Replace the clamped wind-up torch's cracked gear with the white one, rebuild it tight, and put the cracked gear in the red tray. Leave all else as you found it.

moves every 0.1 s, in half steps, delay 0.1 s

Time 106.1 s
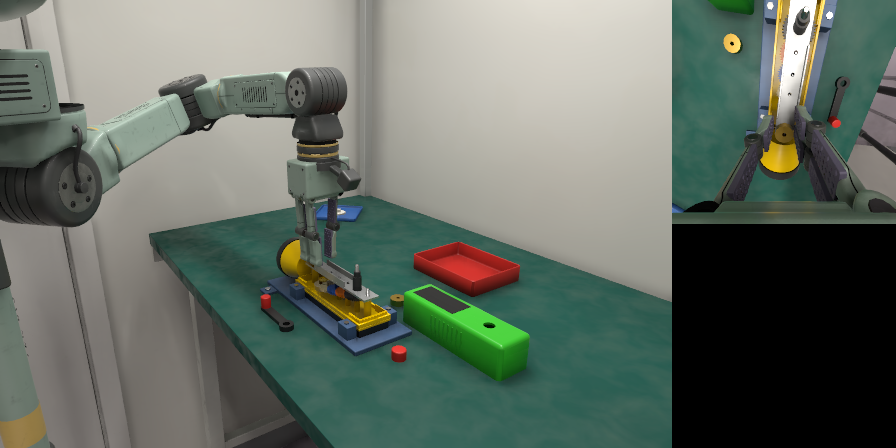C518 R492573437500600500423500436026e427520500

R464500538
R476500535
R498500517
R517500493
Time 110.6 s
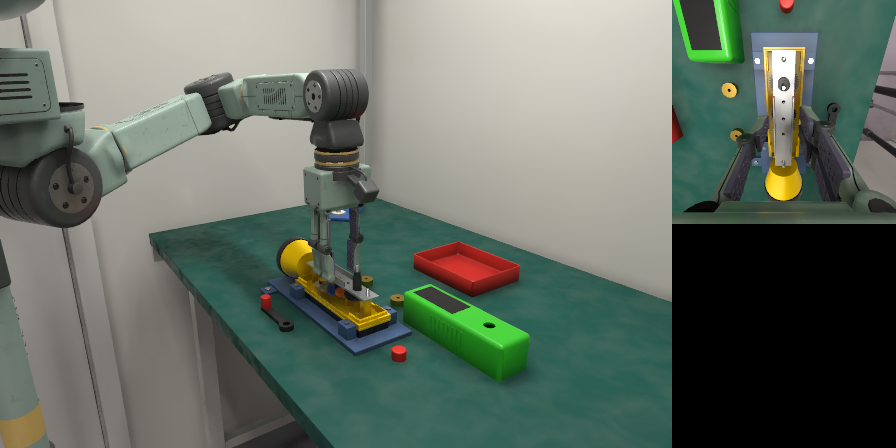C518 R499575425500600500416500446038e441520494

hold
R500502500
hold
hold
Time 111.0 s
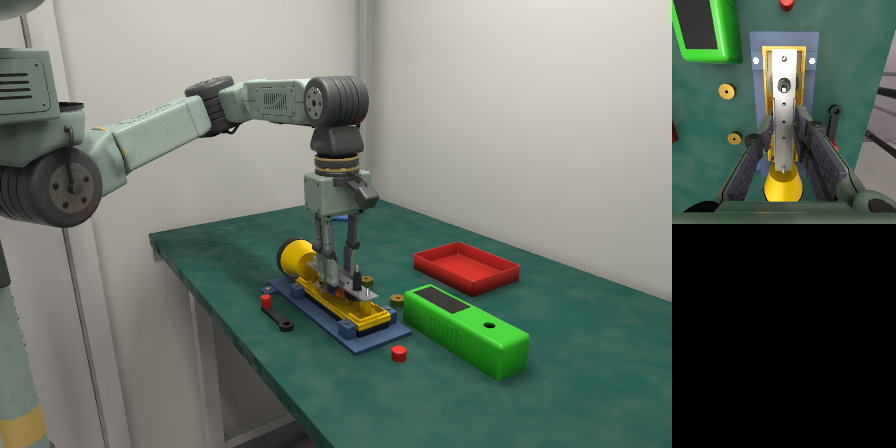C518 R499576425500600499416500446025e441521494

hold
hold
R500476500
R500450500
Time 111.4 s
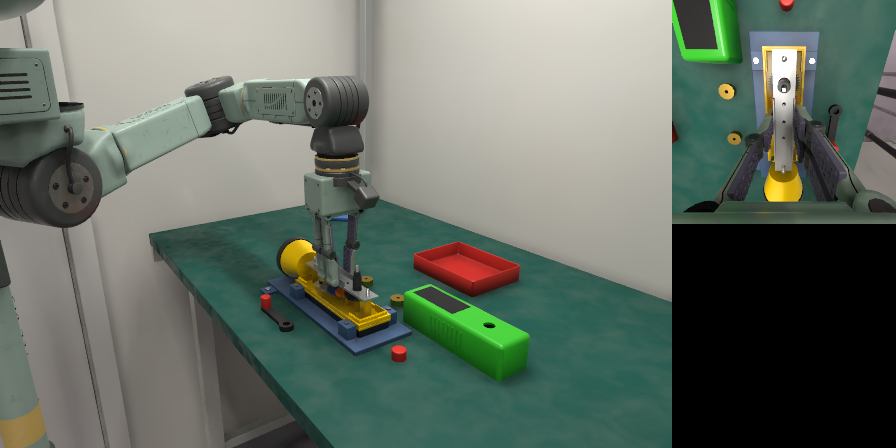C518 R499576425500600499416500446025e441520494

R500432500
R501430503
R514444507
R531468515
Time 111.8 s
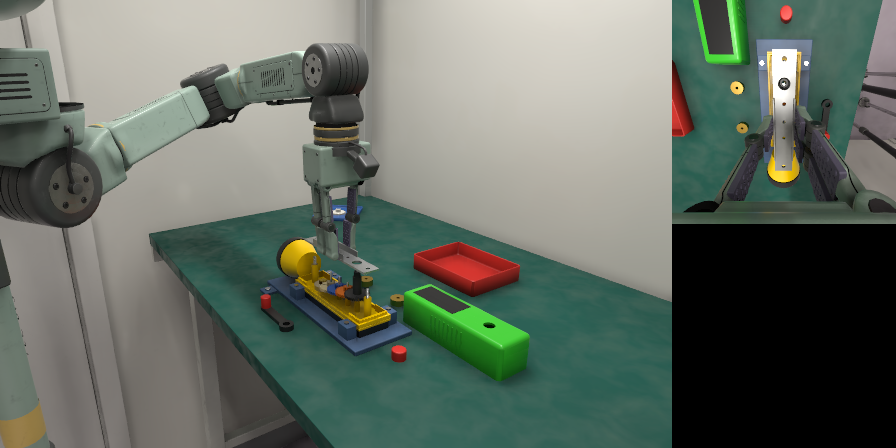C518 R499564425501600499416500446025e440515493

R559504526
R579534538
R588550542
R593552542
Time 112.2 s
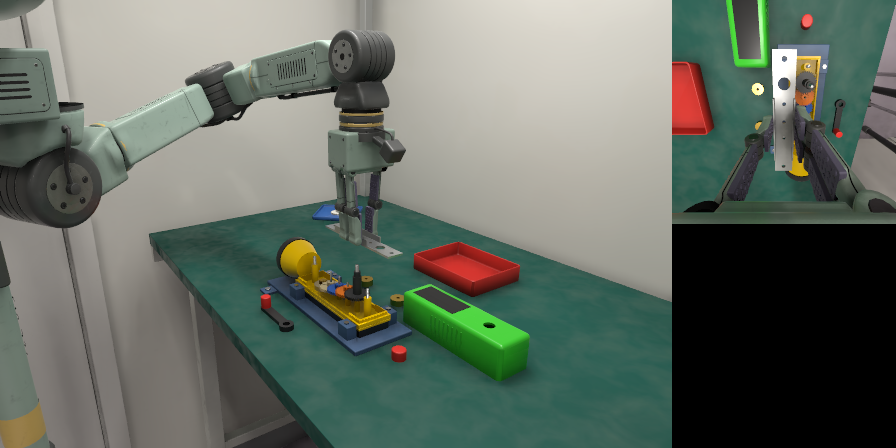C518 R510563430500600499416499446025e445515491

R595552543
R593556542
R567568532
R540576519
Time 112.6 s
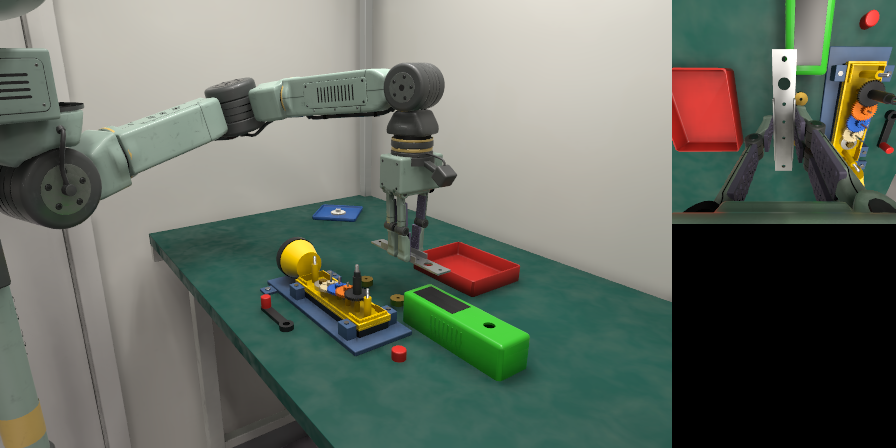C518 R529574439499600499416499446025e453522487

R520570510
R507554503
R500532500
R498518499501500498514
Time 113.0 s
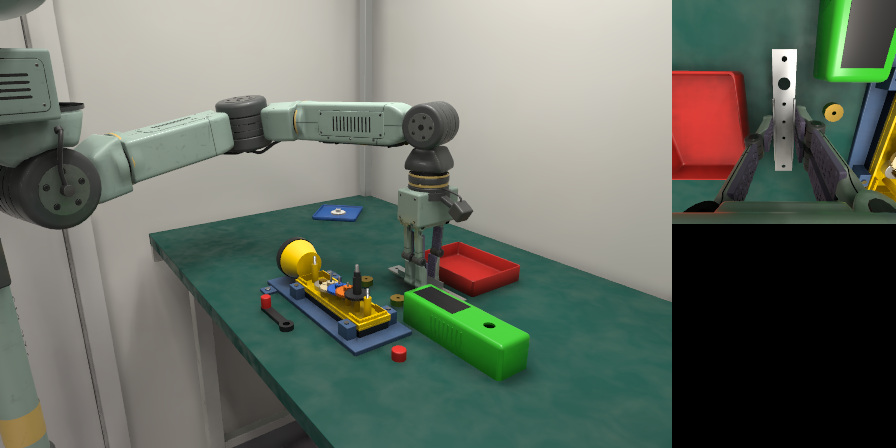C518 R535588442500600499416500446025e456529486

hold
R500502500
R500500500
hold
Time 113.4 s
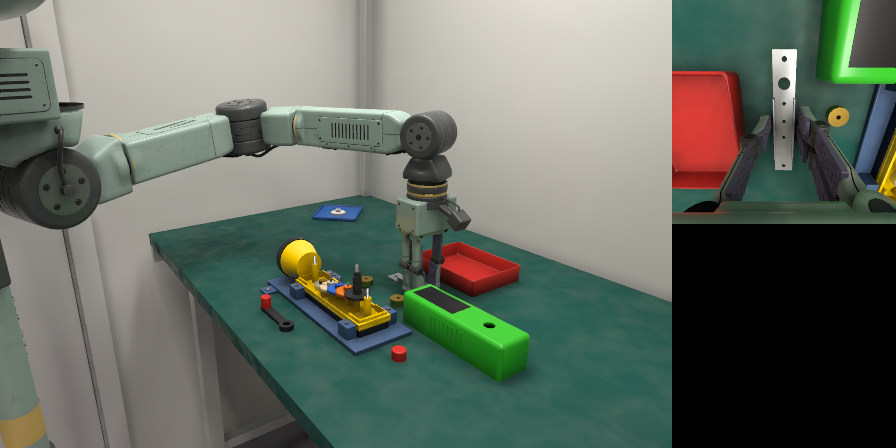C518 R535590441501600500416501446037e456530486

hold
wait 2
R497470496500500500487
R491438491
R476414477e495462497
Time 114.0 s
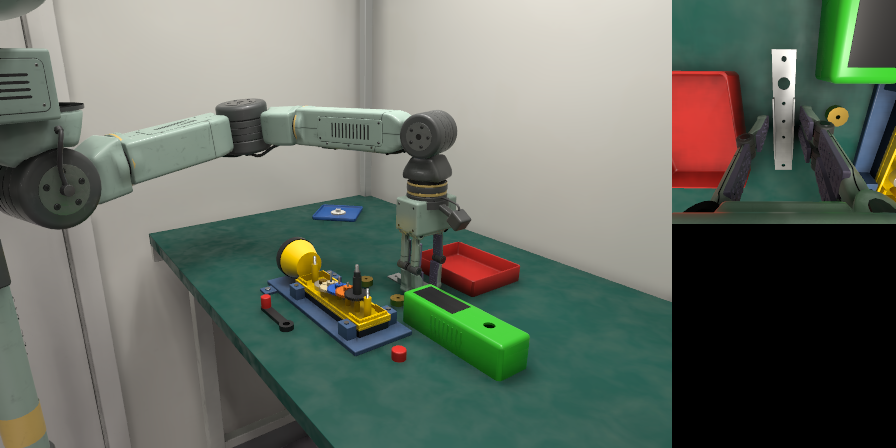C518 R535588441501600500416500446039e456529486

R458414462
R442422445
R431436436
R425448430
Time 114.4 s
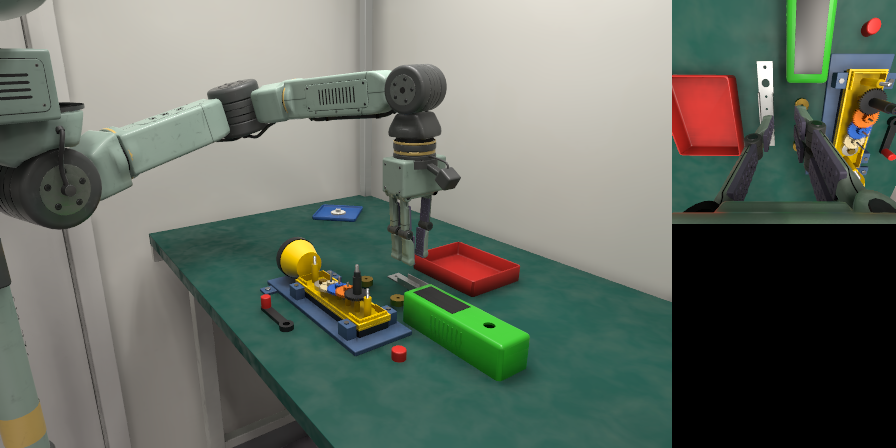C518 R527571434501600500416501446026e453521486

R423456430
R427474434
R437498443
R460536463
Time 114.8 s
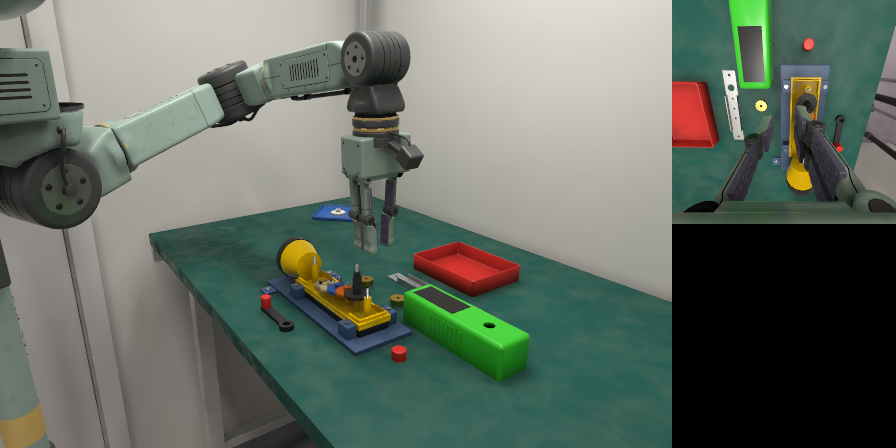C518 R510562418502600500416502446026e450513486

R481566480
R495564493
R499546497499500502474
R500524500
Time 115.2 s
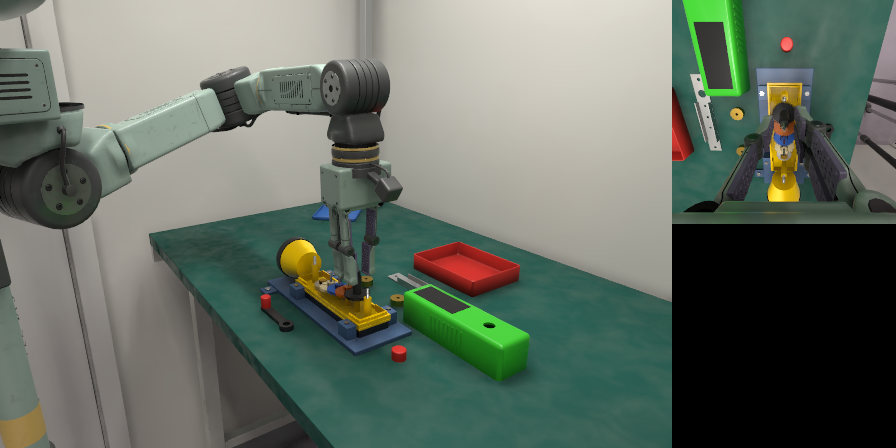C518 R506572415501600500416501446026e451517487

R500512500
hold
hold
hold
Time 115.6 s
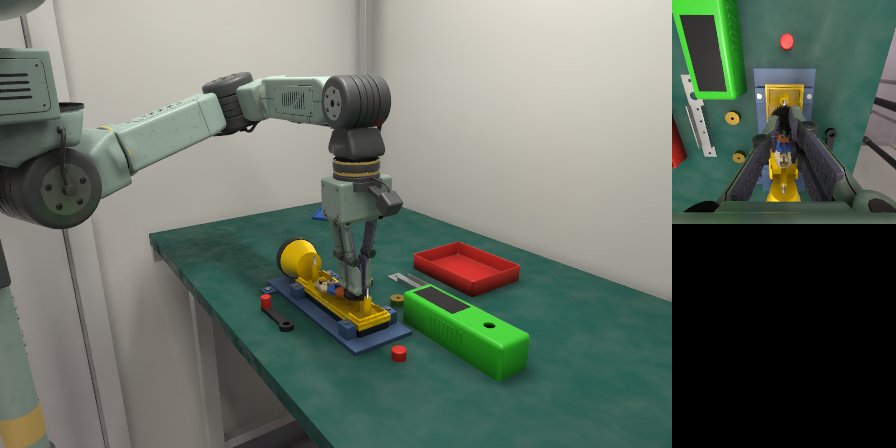C518 R506575415501600500416500446011e451519487

hold
hold
R498476499
R498452499
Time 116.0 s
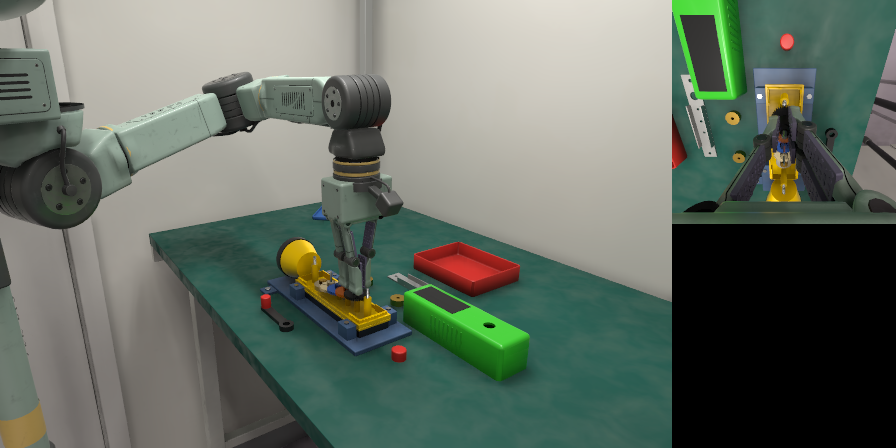C518 R506575415501600500416500446010e451519487

R498438499
R498434499
R498432499
R497436496e501478489
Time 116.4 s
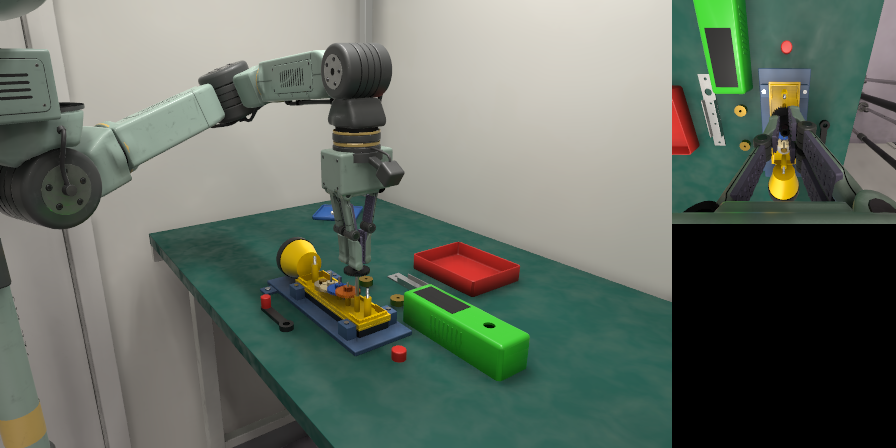C518 R506562415500600500416500446010e450512485

R494468484
R489510468
R483546452
R479568443
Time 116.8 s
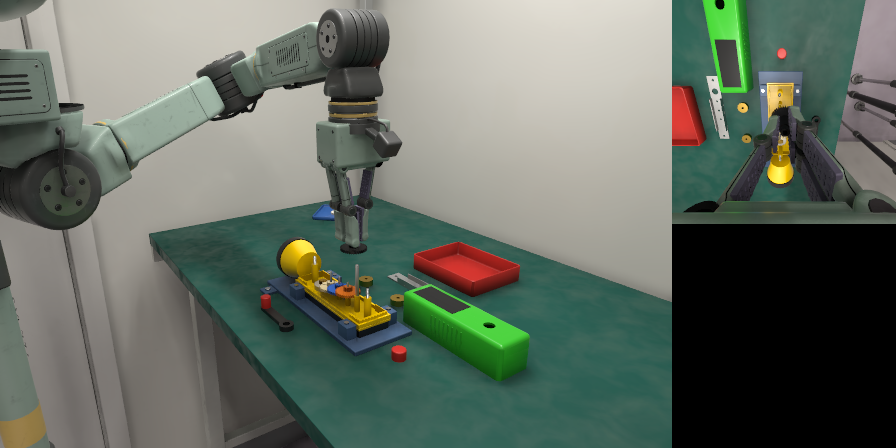C518 R504557411500600500416500446010e452511484

R475580437
R475584437
R479580443
R480576448
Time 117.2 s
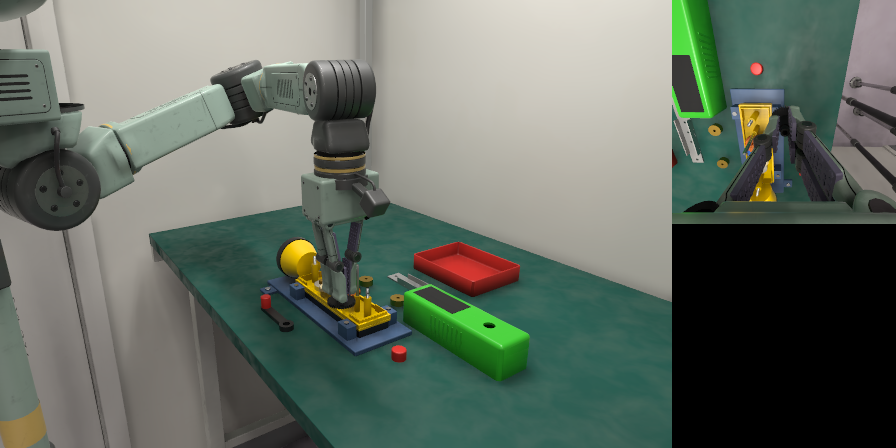C518 R499573399500600500416500446010e459515479

R488558465
R492540480
R496524494
R498514499500500500516
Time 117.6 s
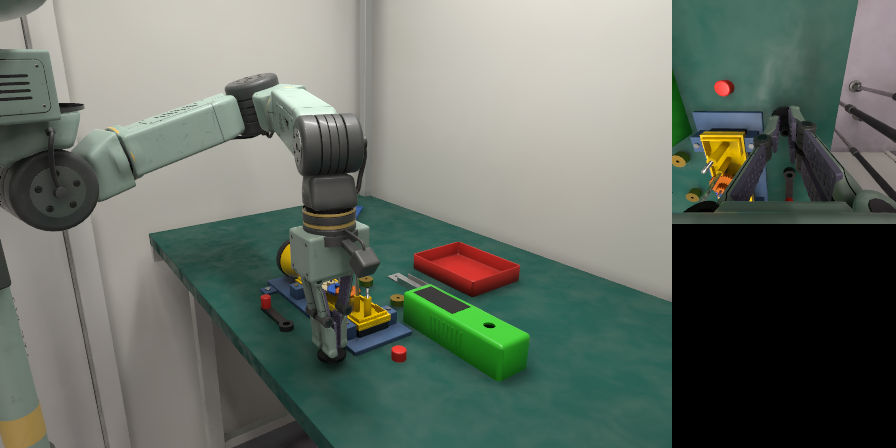C518 R496587391500600500416500446010e465520475

R500506500
hold
hold
hold
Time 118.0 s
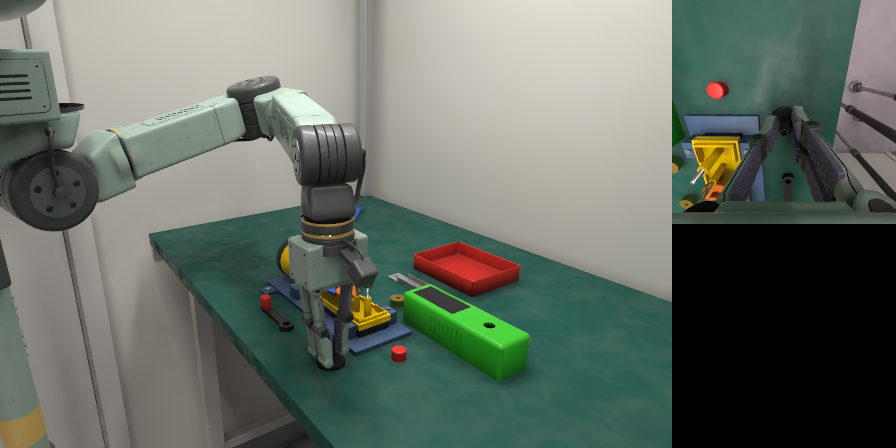C518 R496588391500600500416500446023e465520475

hold
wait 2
R500472500
R501442503500500500522
R505416513
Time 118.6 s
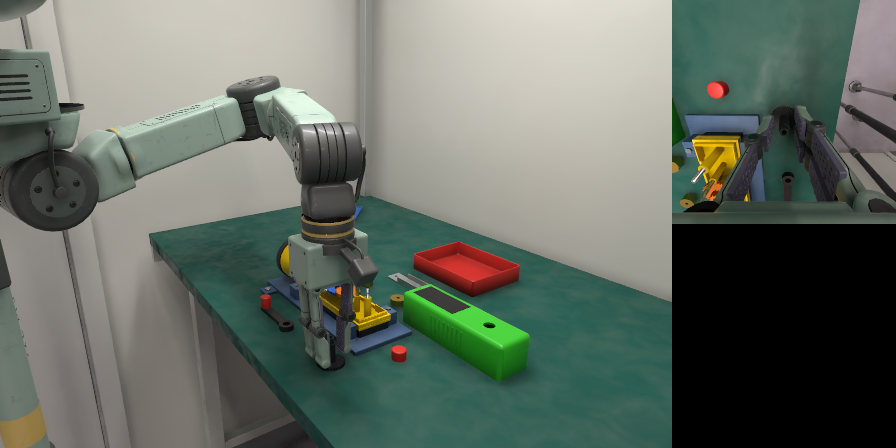C518 R496586391500600500416500446026e464519475

R506410529
R511418556
R517434579
R520452592e449500546
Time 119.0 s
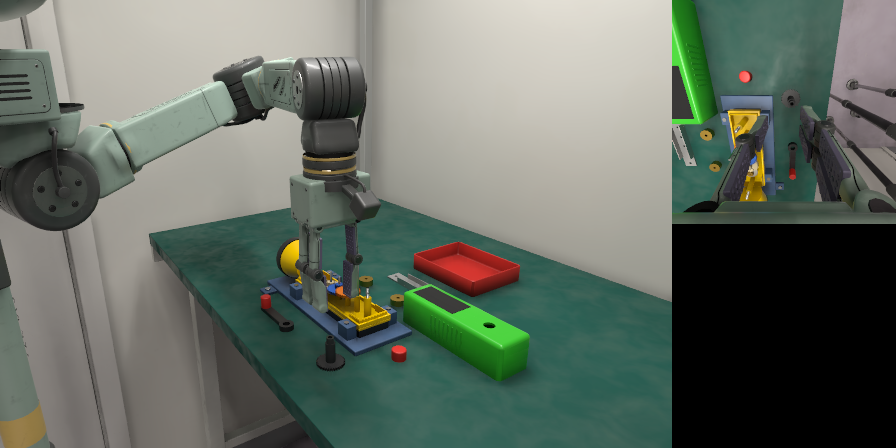C518 R498568397501600500416500446044e458512478

R519470594e451512545
R515506578
R514540558
R509572533
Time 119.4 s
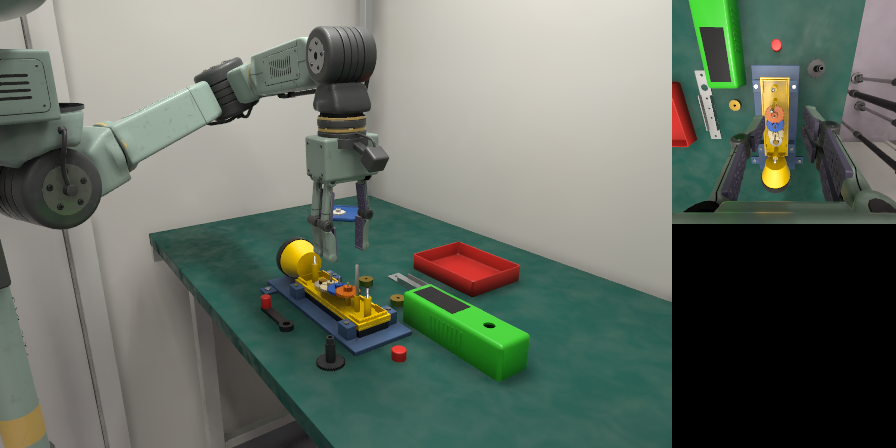C518 R501562415500600499416500446048e448514488

R504584515
R501568503
R500542500500500500477
R501522498
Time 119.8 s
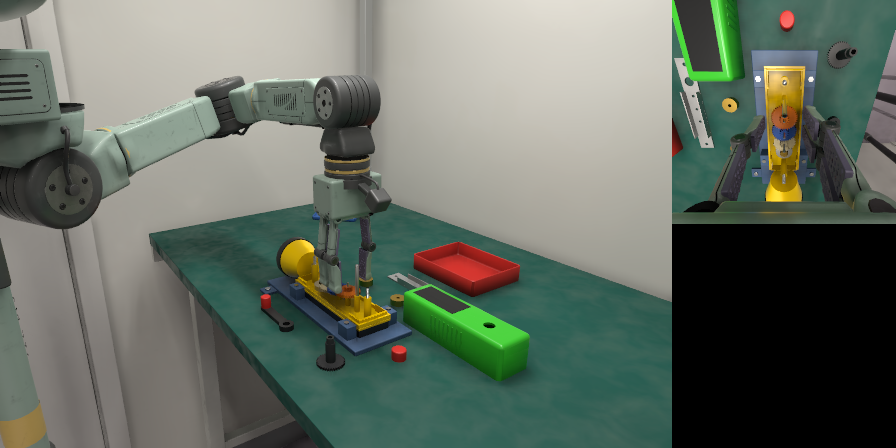C518 R502577420500600500416500446048e447521491

R498512499
hold
R500500500
hold
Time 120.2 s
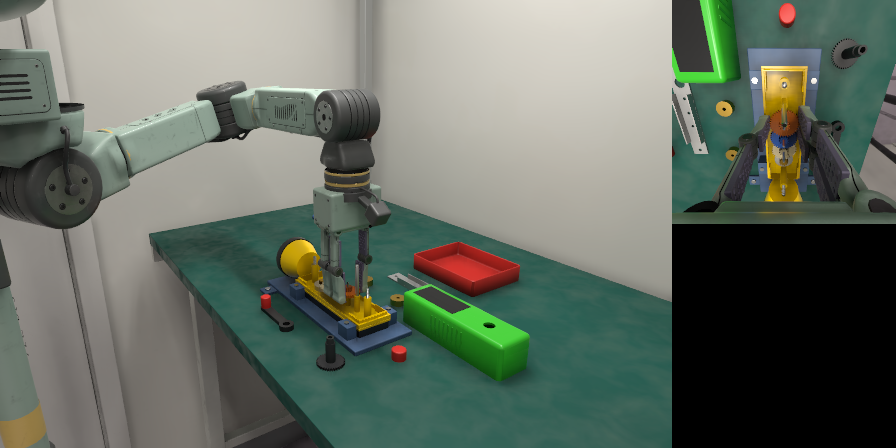C518 R502580420500600500416500446035e447523491

hold
hold
hold
R500476500
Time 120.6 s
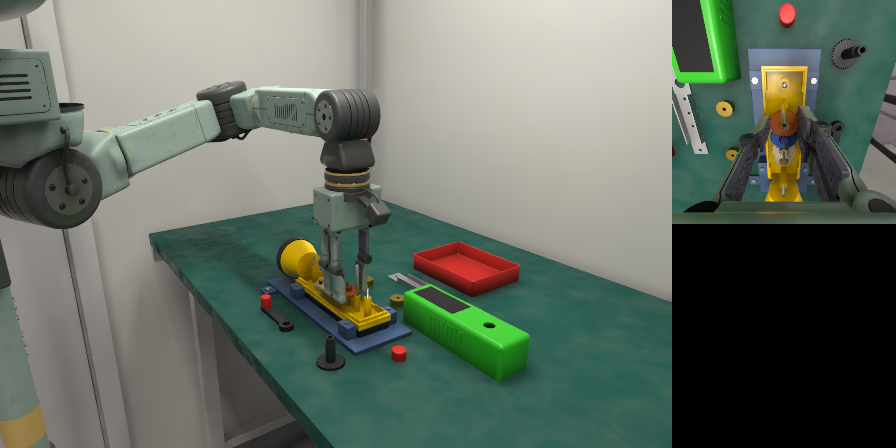C518 R502580420500600500416500446034e447523491

R500452500
R500436500
R500432500
R498428499
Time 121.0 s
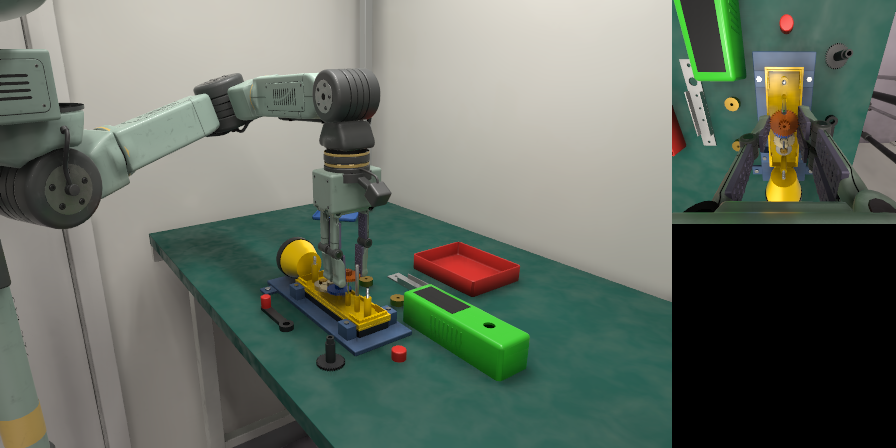C518 R502572420500600500416500446034e447519490

R497428496
R487458485
R474498472
R459538456
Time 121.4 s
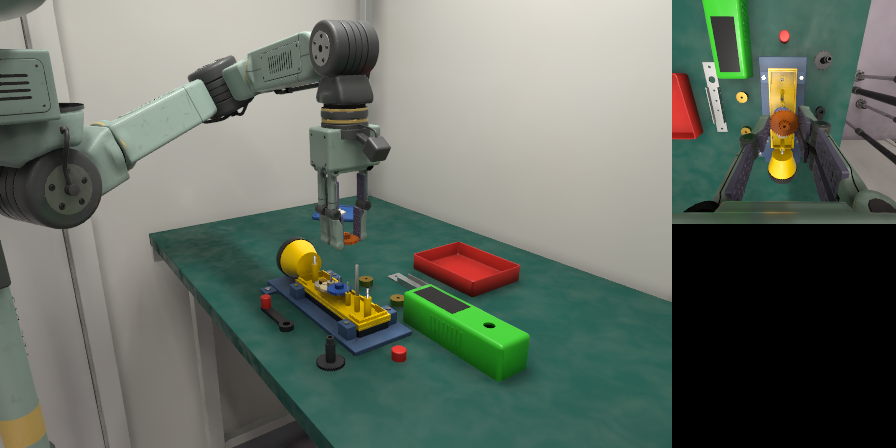C518 R501559418500600500416500446034e446512489

R450562443
R447574439
R448580442e529528490
R458586453
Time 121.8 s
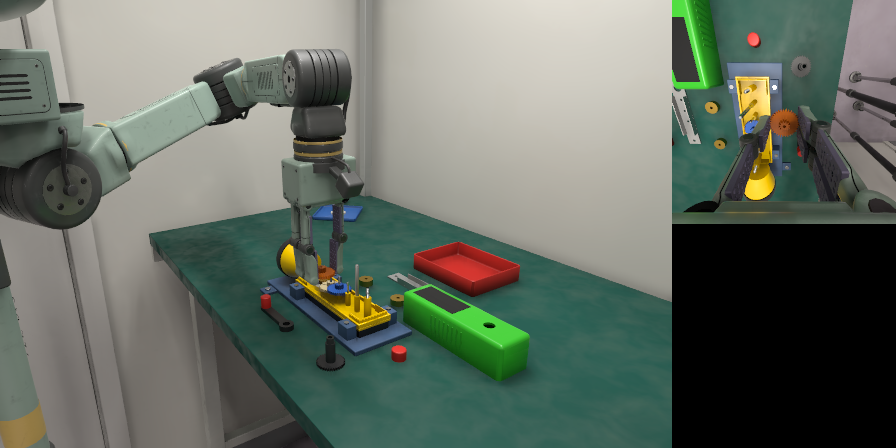C518 R492570408500600500416501446034e449514487

R472590466
R485572484
R495552493
R500530500
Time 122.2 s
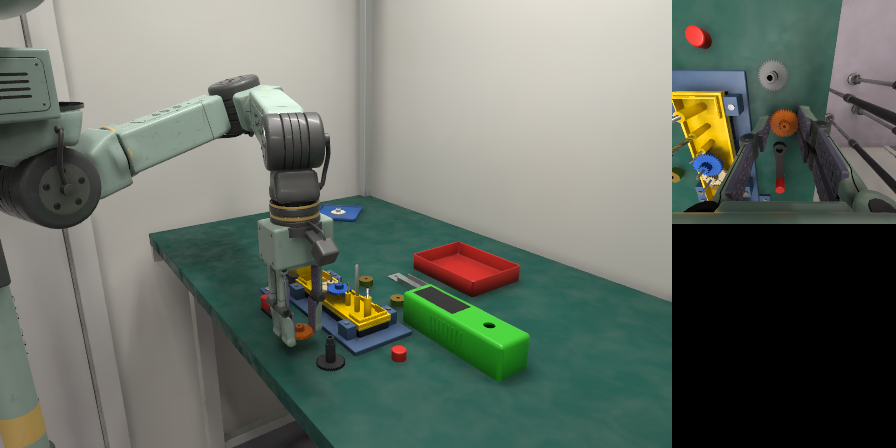C518 R485587400500600500416500446034e455520485

R502516501500500500514
hold
hold
hold
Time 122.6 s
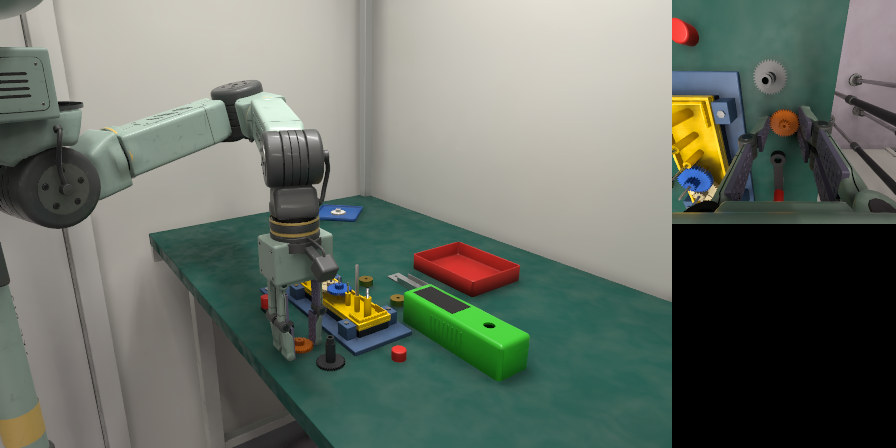C518 R486591400500600500416500446040e455522485

hold
hold
hold
hold
R499474502
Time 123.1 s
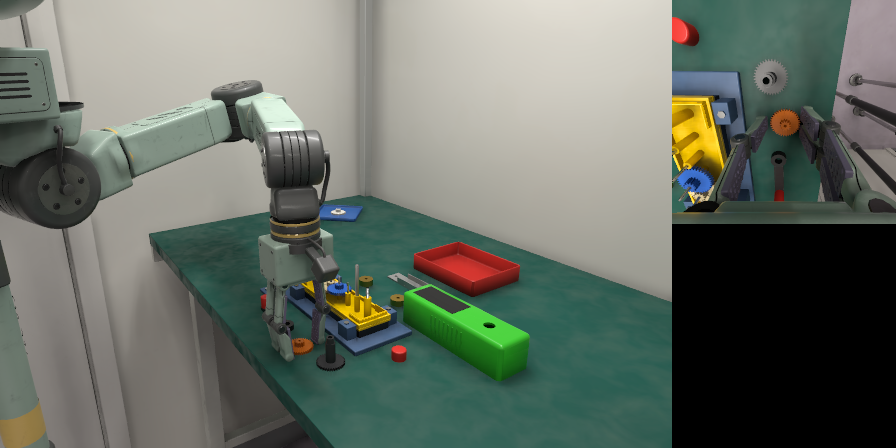C518 R486591400500600500416500446046e455522485

R501442507
R517420530
R531424555
R548440581500500500500
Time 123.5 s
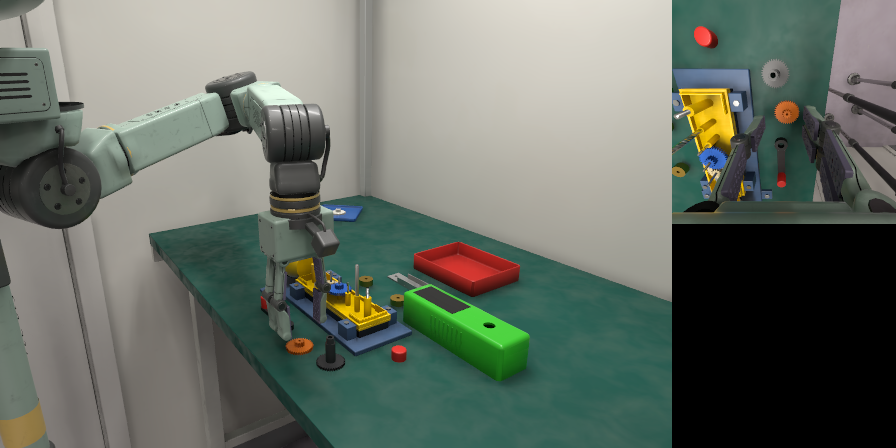C518 R486581402500600500416500446048e452518486

R551466591
R548502585e463524531
R538532565
R523544540
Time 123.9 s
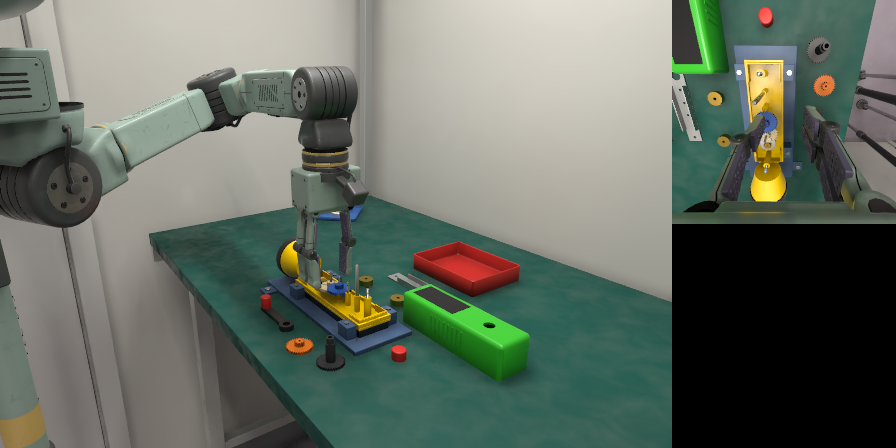C518 R496573419500600499416500446048e443518493

R510538516501500498477
R501522503
R500512500
hold
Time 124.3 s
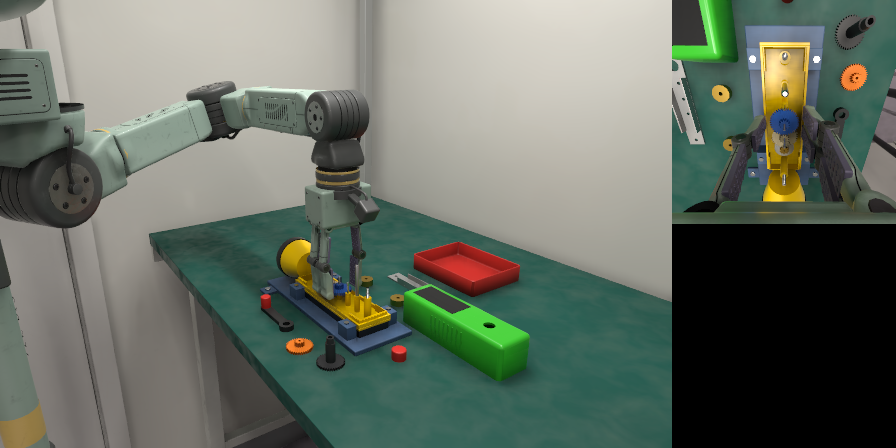C518 R499581425500600500416500446043e442523495

hold
hold
hold
hold
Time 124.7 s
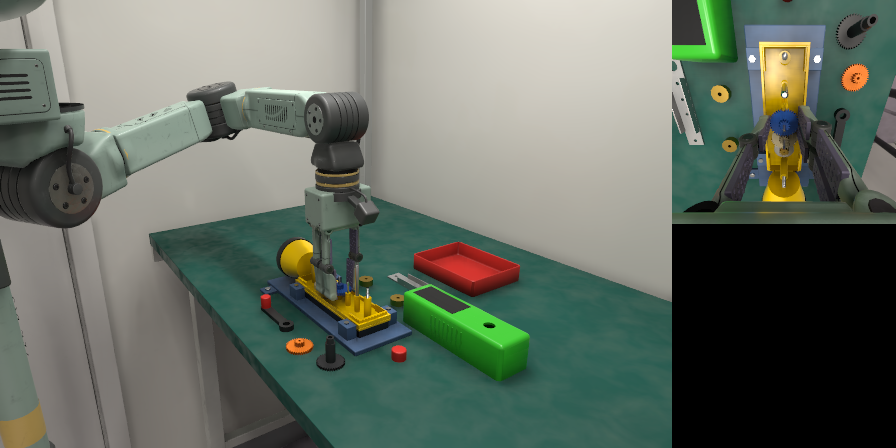C518 R499581425501600500416500446034e442523495

R500478500
R500452500
R499424502
R502414510
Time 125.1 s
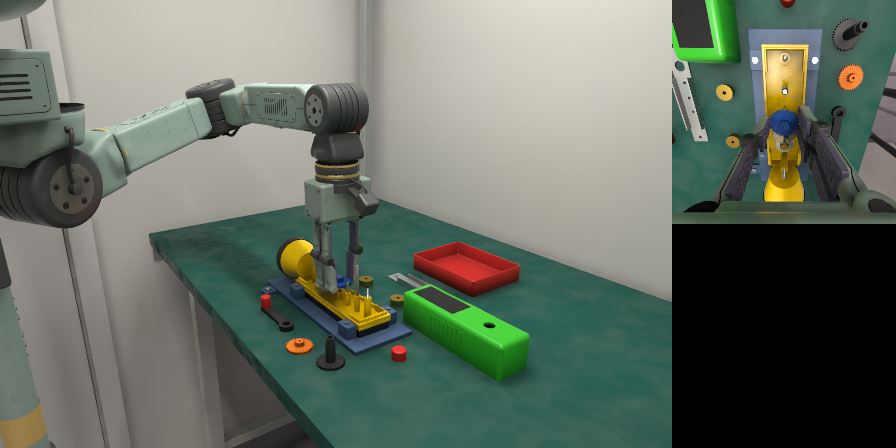C518 R499577425501600500416500446034e441521494

R508426528
R515448552
R523486577
R526518593
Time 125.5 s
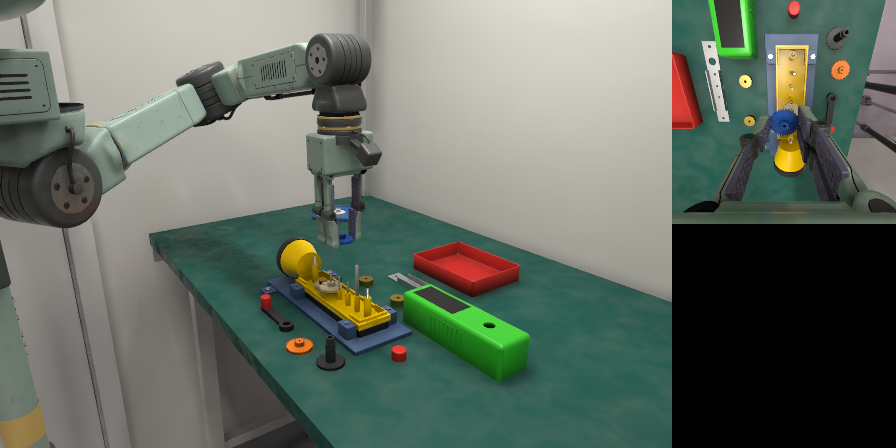C518 R501562430501600500416500446034e438515494

R529538596
R528548593
R526558588
R523568577
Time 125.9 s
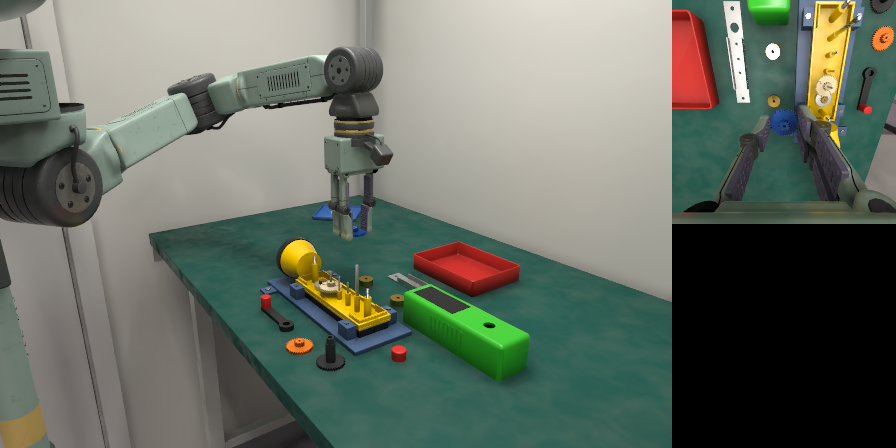C518 R507568450500600499416500446034e432521499

R520580561
R514584540
R507572521e497544507
R503550508
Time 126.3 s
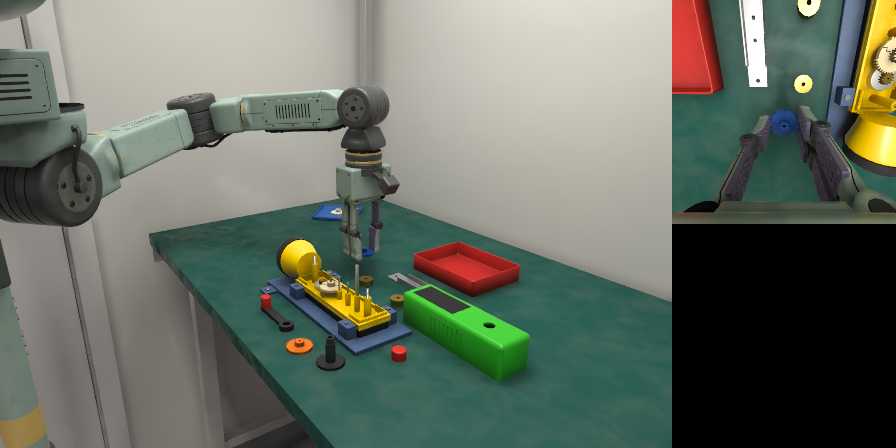C518 R511583463500600499416500446034e429529502

R499528502
R500516500500500500514
hold
hold
